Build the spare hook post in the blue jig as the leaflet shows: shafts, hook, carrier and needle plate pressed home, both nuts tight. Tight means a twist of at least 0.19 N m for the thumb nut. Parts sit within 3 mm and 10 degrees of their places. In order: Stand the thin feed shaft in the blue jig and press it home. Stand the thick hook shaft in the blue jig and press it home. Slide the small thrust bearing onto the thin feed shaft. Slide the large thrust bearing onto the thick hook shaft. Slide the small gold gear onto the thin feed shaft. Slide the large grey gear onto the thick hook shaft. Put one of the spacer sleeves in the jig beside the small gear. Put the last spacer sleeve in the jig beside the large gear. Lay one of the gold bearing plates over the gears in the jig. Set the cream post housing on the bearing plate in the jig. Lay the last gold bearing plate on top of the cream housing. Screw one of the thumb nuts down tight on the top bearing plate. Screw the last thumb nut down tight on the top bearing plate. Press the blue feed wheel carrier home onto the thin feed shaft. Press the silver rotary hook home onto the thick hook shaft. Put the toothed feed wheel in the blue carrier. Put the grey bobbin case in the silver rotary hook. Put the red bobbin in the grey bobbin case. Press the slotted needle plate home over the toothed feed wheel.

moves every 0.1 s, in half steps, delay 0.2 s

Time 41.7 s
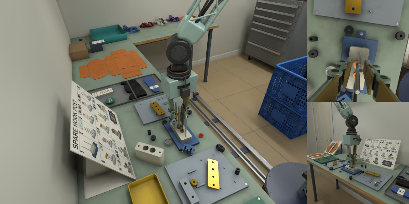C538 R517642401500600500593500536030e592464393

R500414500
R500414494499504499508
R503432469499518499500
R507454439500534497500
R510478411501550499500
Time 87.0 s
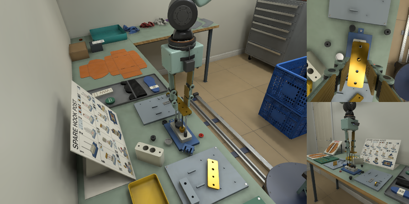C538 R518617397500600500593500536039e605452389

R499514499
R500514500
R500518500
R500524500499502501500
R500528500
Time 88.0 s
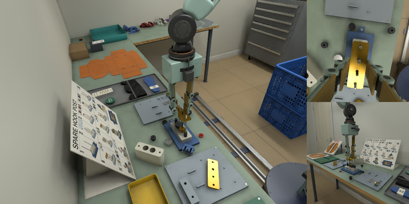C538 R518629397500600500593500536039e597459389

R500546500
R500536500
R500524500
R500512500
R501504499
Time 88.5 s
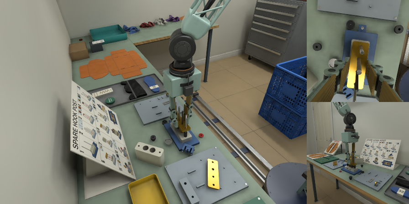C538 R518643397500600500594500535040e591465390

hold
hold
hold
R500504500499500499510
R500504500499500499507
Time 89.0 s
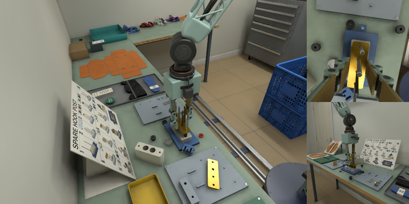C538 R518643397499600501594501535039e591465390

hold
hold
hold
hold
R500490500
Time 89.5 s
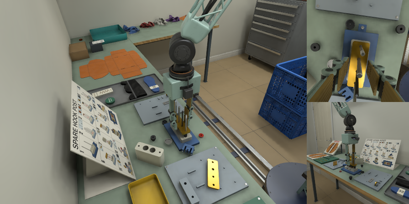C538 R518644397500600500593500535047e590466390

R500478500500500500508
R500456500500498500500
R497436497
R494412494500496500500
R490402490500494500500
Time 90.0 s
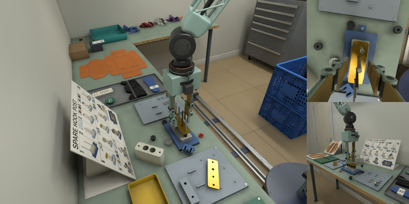C538 R518635397499600500593501536054e595461390

R479406479500486500500
R465424467500476497500
R443466449500464497500
R428510436500456497500
R422542431500452500500
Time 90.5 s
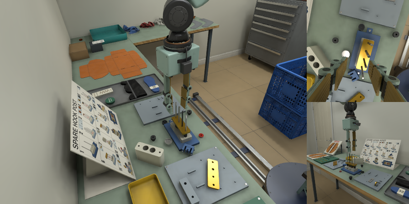C538 R511614390499600500586501552055e601454385

R425554431500452500500
R428556434499452501500
R428558436500454503500
R441552443499460504500
R450540453499468504500
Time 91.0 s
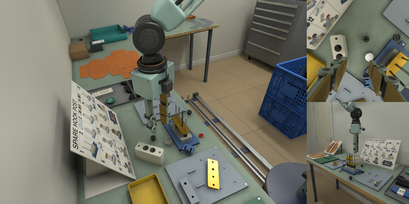C538 R491627373502600501556498583055e585472375

R465530467499478504500
R477518480499486504500
R492510492
hold
hold
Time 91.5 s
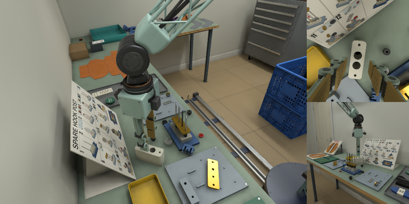C538 R483633365501600501540499592055e578480370

R500500500499500501500
hold
R500502500
R500512500
R500524500
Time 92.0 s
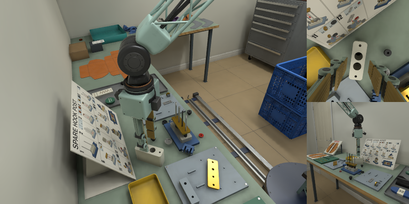C538 R483633365500600500540500592055e579480371

R500536500
R501538499
R500538500
R500536500
R500534500
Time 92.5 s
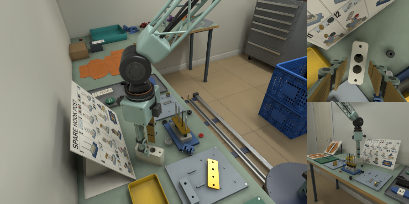C538 R483642365500600500540500592055e575484370

R499532499
R500524500
R500516500
R500506500
hold
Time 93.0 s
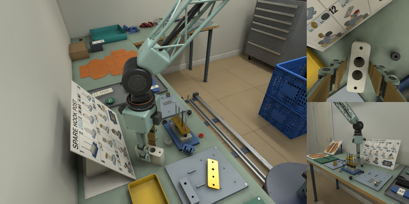C538 R483649365500600500540500592055e573488370

hold
R500498500500500500460
R500500500500500500460
R500500500500500500460
R500500500500500500460
R500500500500500500490
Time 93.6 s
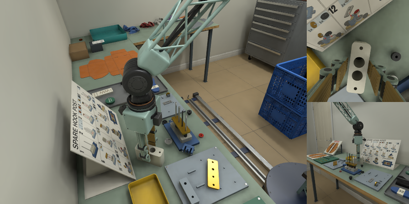C538 R483649365500600500540500592039e573488370

R500500500500500500490
R500500500500500500490
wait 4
R500488500
R503472503500502500500
R514446514500510500500
R530426527500518500500
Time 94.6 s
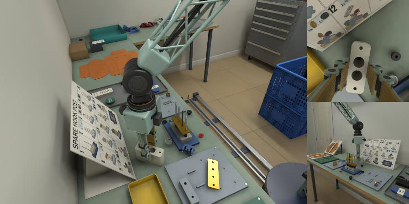C538 R483649365500600500540500592039e574487370

R545414540500528500500
R554412548499534499500
R557416551500536497500
R557418554500536497500
R558418552501536496500
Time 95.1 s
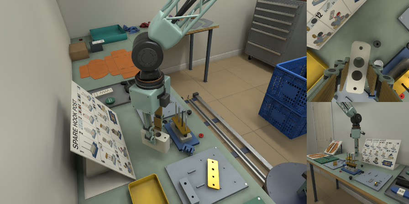C538 R493630374498600500560501580039e587468377

R558418552501536496500
R558422552501538496500
R558430552500538497500
R557454551500536497500
R552480547500532497500
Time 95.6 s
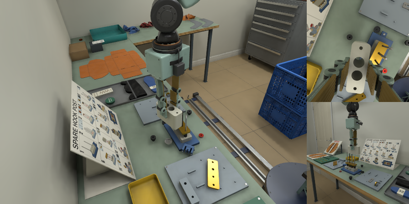C538 R508610388499600500583501556039e605451384

R537500534501524496500
R523504520501514496500
R508502508501508499500
R503498503
R500496500500500500500
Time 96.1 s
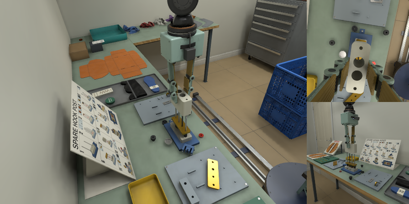C538 R518607397500600500593500536039e610448388

hold
R500496500
hold
R500502500
R500508500
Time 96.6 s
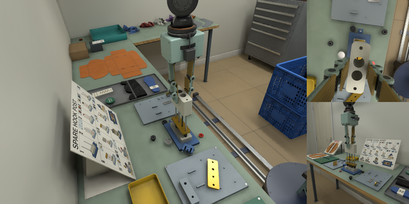C538 R518607397500600500593500536039e609448388

R500510500
R500510500
R500514500
R500520500
R500524500
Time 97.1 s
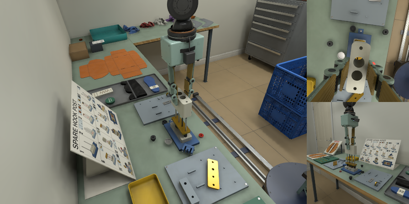C538 R518611397500600500593500536039e608449388

R501528499
R503538500
R503560500503500500500
R503578497
R503592497
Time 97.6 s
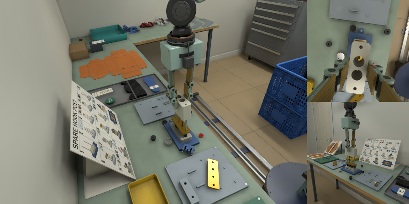C538 R518615397500600500593500536039e604452389

R503588497
R503580497
R497498500499500501500
hold
hold
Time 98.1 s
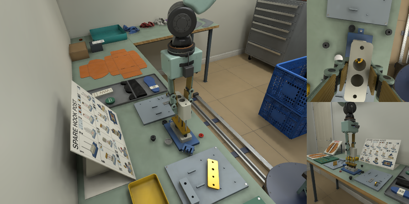C538 R518621397500600501593500536039e602454389

hold
hold
R497488500
R497480500
R497472500
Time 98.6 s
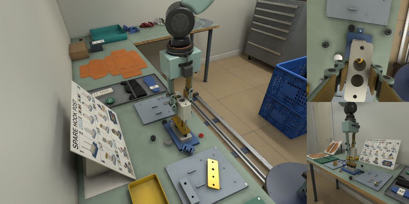C538 R518621397502600501593498536039e601455388

R497470500
R497470500
R499474499
hold
R500492500
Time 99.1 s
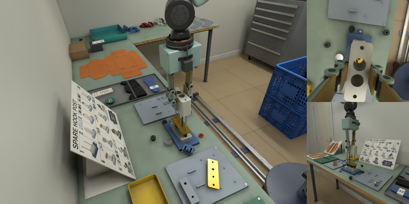C538 R518615397502600501593498535039e604452388

hold
hold
R503496500507500504500
R504498499511498508500
R507500496510498507500
R504506496506500503500
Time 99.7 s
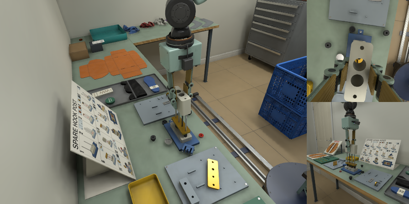C538 R518615397500600504593499536039e606450387

R501512499
R500516500
R501520501
R501526501
R500536500
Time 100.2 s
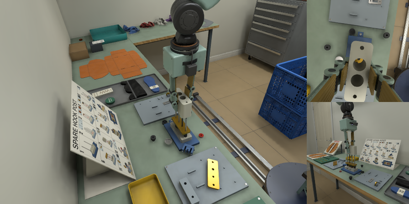C538 R518618397497600507593500536039e604452385

R500546500
R500552500
R500552500
R500548500
R500540500
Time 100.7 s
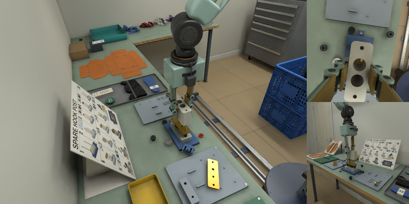C538 R518631397497600508593500536039e597458386

R500524500
R500512500
hold
R500498500
hold
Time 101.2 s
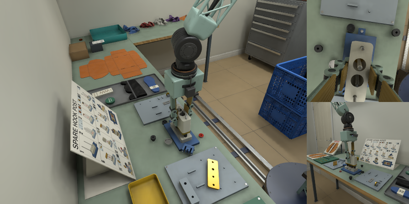C538 R518639397497600507593500536039e593462386

hold
R500502500500500500510
R500502500500500500507
hold
hold
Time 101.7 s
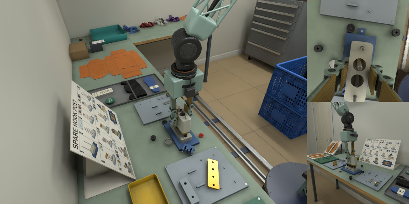C538 R518639397497600508593500536042e593462386

hold
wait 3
R500490500
R500476500
R500454500
R500436500
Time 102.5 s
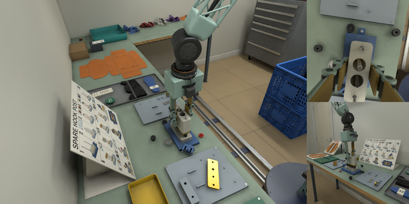C538 R518638397497600508593500536046e594461386

R501420499
R506416492500496500540
R517438463499480496540
R531466429499464493540
R538494405497452492540
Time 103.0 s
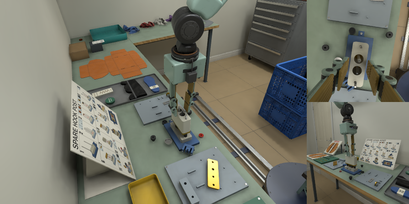C538 R519620396496600507592501539047e606451384

R542508398497448492540
R541530405494450492540
R537554409494454492533
R537566415493456493500
R535570417492456494500
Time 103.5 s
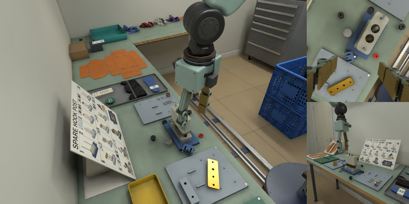C538 R529621372500600505568497574116e607449371

R535570419493458496500
R534568421493460496500
R530560428493464496500
R525548443492470497500
R517532460493480499500
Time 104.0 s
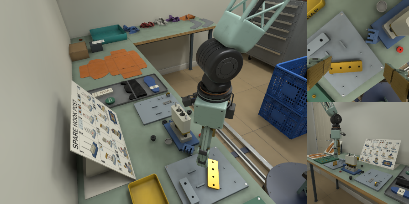C538 R538639351503600502534497594128e600457359

R508520477496488499500
R504508490
R503504497
hold
R500500500
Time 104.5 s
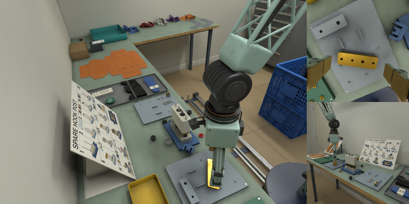C538 R541645343504600500521499598128e598460356

hold
hold
R500510500
R501520499
R501530499499500501500
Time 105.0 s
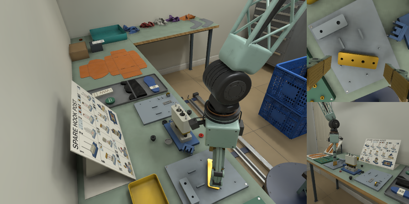C538 R541646343504600499521500598128e597460356

R503532500
R503532500
R500528500
R500518500
R500510500
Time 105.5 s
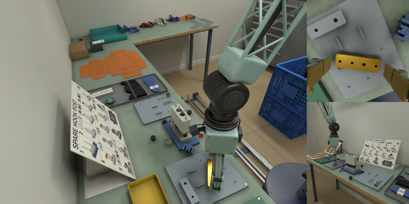C538 R542654343504600499521500598128e593465355

R500506500
hold
hold
R500500500500500500479
hold
hold
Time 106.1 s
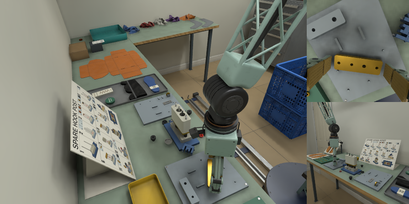C538 R542655343504600499521500598128e592466355

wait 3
R500500500500500500492
hold
hold
R500488500
R499472504500498500500
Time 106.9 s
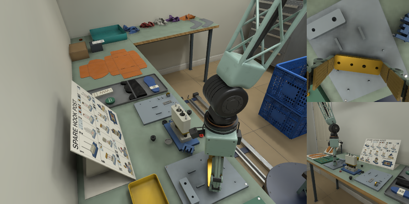C538 R542655343504600499521500598114e592466355

R492448520500494497500
R482430538501488496500
R476420555501484493500
R472416562501482493500
R472416565503482492500
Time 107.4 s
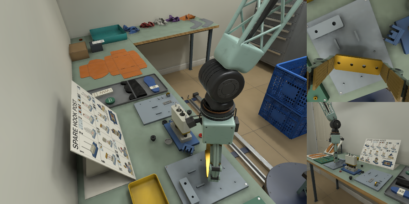C538 R539642350506600499514500599114e598459361

R470418564504480493500
R472418565504480493500
R470422566504480493500
R465440578503476492500
R460466588503474492500
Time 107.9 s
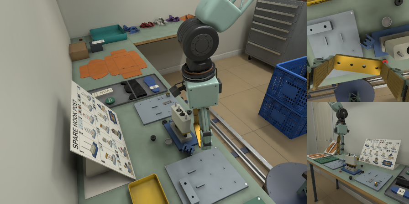C538 R531620367513599502495498600114e603453371

R456486595503472489500
R456494595503472489500
R462502583503474492500
R469506568503480494500
R480506545503486497500
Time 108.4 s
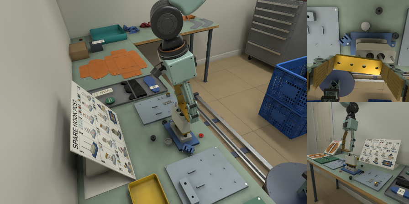C538 R521615390522597506471501596114e595460382

R487508527504492499500
R496506510503496500500
hold
hold
hold
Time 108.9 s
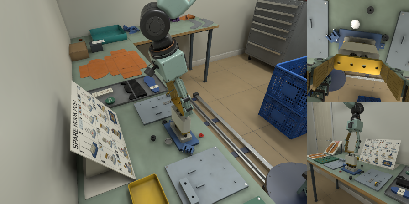C538 R518617397523597509465500593114e592463385

hold
R499506499
R499512499
R497514500
R500514500
R500518500
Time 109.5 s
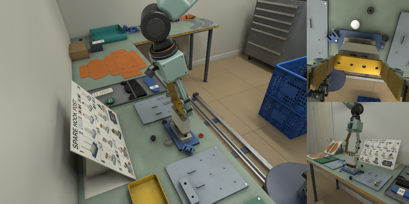C538 R518619397523597509465500594114e591465385

R500524500
R500522500
R500516500
hold
hold
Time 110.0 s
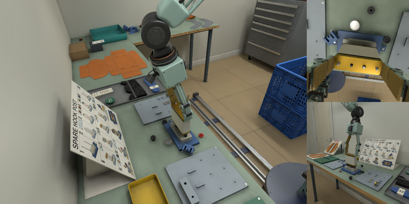C538 R518624397523597509465500594114e589467385

hold
R500502500500500500510
R500502500500500500506
hold
hold
R500500500
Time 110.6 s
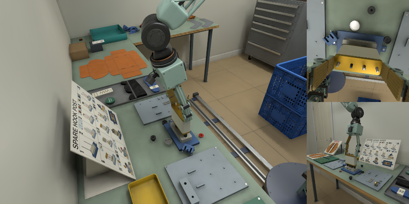C538 R517625397523597509464500593118e588467385

hold
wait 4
R500490500
R500476500
R500452500500498500500
R503440503497494500460
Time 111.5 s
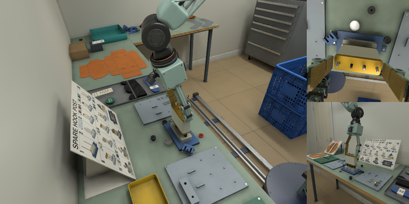C538 R517623397523597509465500593120e590466385

R508448517492474500460
R514470531487450501460
R518490538484438501460
R520494540484434501460
R518498541484434501460
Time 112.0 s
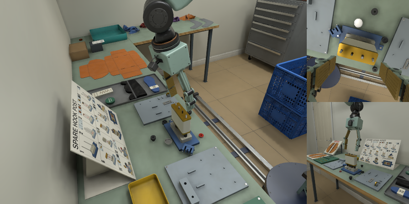C538 R519612401520598508442505581094e597458388

R517500540486434503465
R518500538487432504500
R518504538490432504500
R518506541490432504500
R520510540490434504500
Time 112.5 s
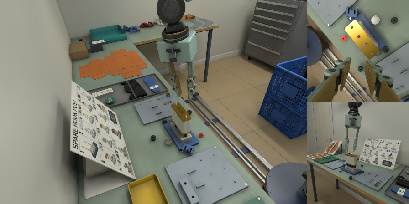C538 R524612411513599505406511531038e604453395

R520514540492434506500
R518516538492432506500
R518514541493432507500
R517516540494432506500
R520532540496432507500
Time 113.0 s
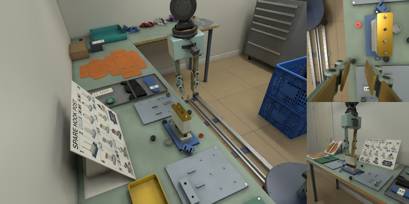C538 R529616422506600502405507470038e608450402

R517556537496434507500
R516582530497450506500
R508596517500470503500
R503596506501486501500
R500580503
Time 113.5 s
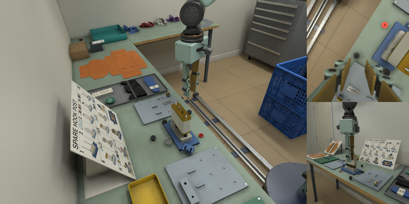C538 R534630431500600499434500425038e604456411

R500552500
R500532500
hold
R500504500
hold
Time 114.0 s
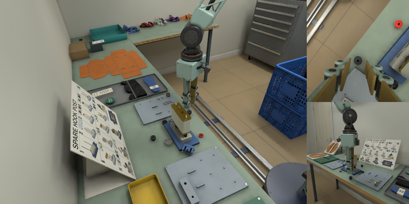C538 R534645432500600500437500422038e597463413

hold
R500508500
R500520500
R499532499
R499534499
